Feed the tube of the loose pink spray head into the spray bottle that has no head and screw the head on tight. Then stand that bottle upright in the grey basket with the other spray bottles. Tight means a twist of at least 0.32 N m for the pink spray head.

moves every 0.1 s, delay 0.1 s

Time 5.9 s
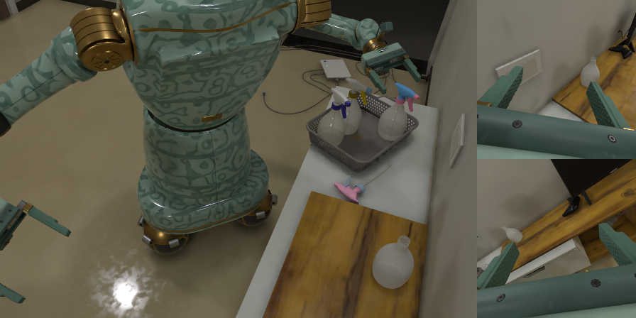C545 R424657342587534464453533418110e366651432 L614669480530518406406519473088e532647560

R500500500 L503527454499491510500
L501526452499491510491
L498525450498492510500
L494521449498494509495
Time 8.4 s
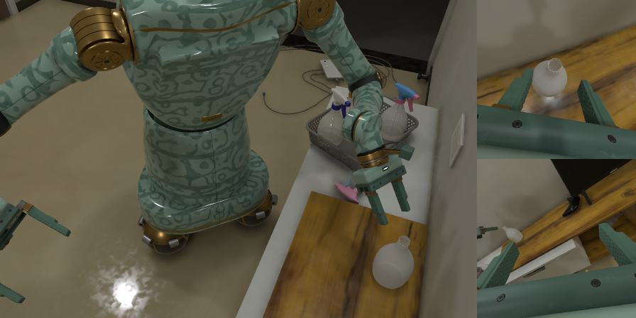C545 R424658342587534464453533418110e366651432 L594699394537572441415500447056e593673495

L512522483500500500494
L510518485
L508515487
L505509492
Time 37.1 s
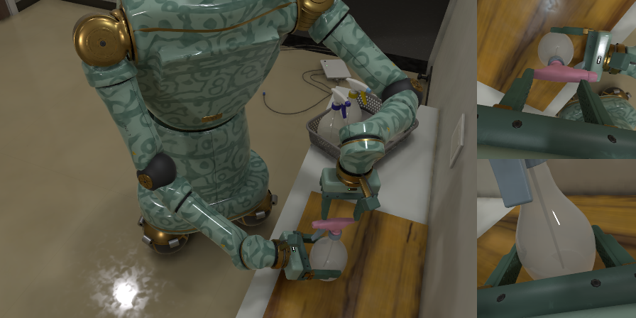C545 R562732395595528513513500401087e455683422 L560691394500600500401500483060e601650452

L500500500501448500500
L500500500501447500500
L500499501500447501500e504493499
L500499500500448501500
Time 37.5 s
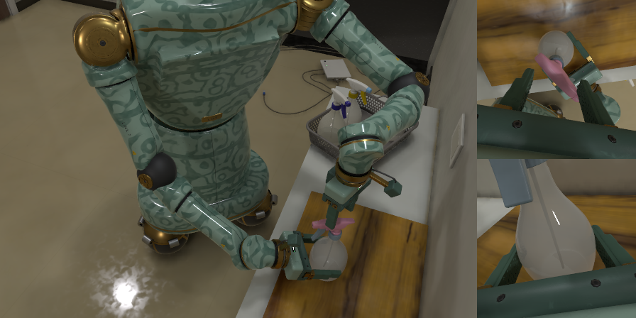C545 R562732395595528513513500401087e455683422 L560691394500600500445500417060e603646451

L500499500501448500500
L500499500501448500500
L500499501500447500500
L500499501500448500500
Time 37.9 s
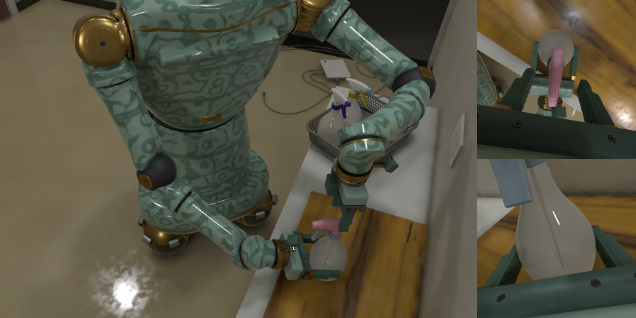C545 R562732395595528513513500401087e455683422 L560691394500600500523500403060e605641450

L499499500501447500500e501494499
L499500500501447501500
L499500500500448501500
L500499500500448500500
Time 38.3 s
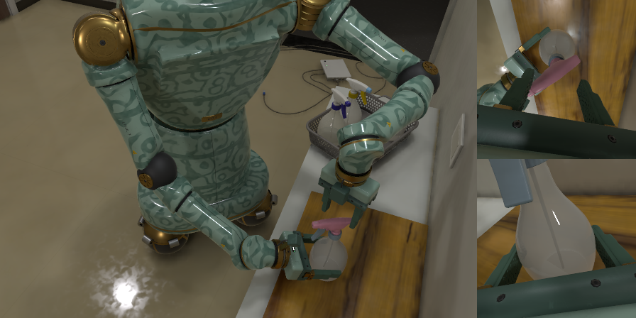C545 R562732395595528513513500401087e456682422 L560691394500600500587500450060e605638450

L500499501501448500500
L500499501501448501500
L500499500500447501500
L500499500500448500500
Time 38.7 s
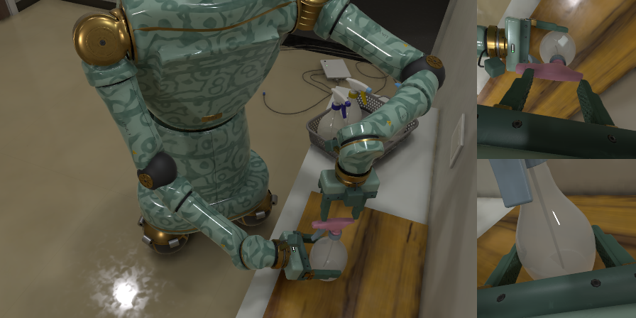C545 R562732395595528513513500401087e456682422 L560691394500600500596500528060e606634449

L500500500501447500500
L499508501501450501500e500501499
L499516501500455501500
L500520500500468500500
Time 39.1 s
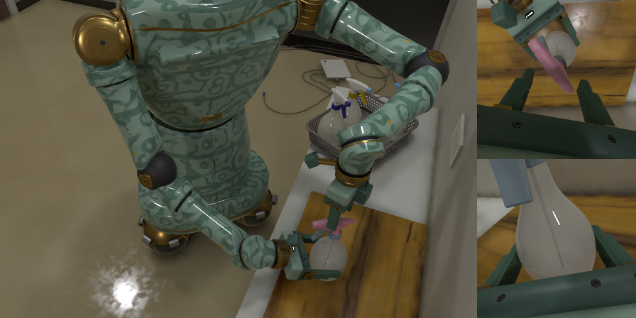C545 R562732395595528513513500401087e455683422 L560694394499600500548500588060e607633448

L500520500500481500500
L500514501500491500500
L500506501500497500460
L499501500499500500460
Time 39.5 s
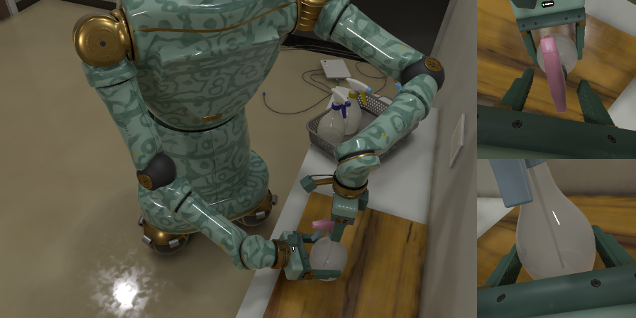C545 R562732395595528513513500401087e455683422 L560701394500600501523500597058e606636448

L500500500499500500460
L500499500500500500490
L500499500500500500490
L500500500500501500490
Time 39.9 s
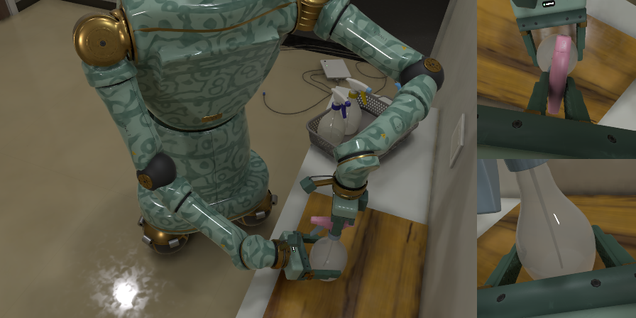C545 R562732395595528513513500401087e455683422 L560701394499600500523500597020e606636449

L500500500500500500490
hold
hold
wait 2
L500500500500522499500
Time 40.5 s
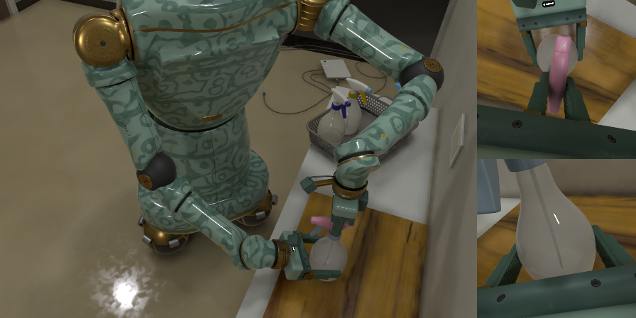C545 R562732395595528513513500401087e455683421 L560701394499600500523500597020e606636449

L500500500500543499500
L500500500499549500500
L500500500499549500500
L500500500499550499500
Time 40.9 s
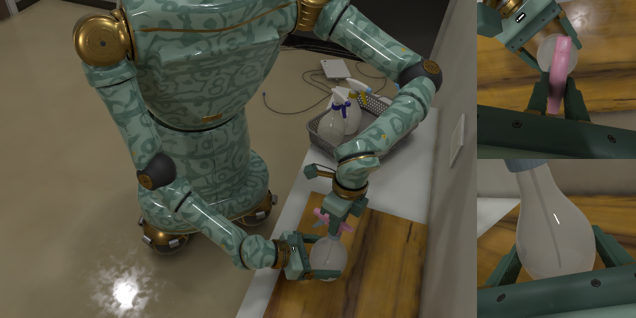C545 R562732395595528513513500401087e455683422 L560702394499600501581500559020e605638449

L500500500499549499500
L500500500499550499500
L500500500499551499500
L500500500498550499500
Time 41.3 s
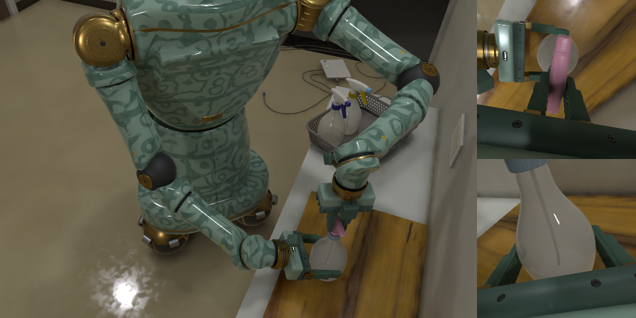C545 R562732395595528513513499401087e455683422 L560702394499600501599501486020e605640450

L500500500498549500500
L500500499498549500500
L500500499498550499500
L500500499498550499500
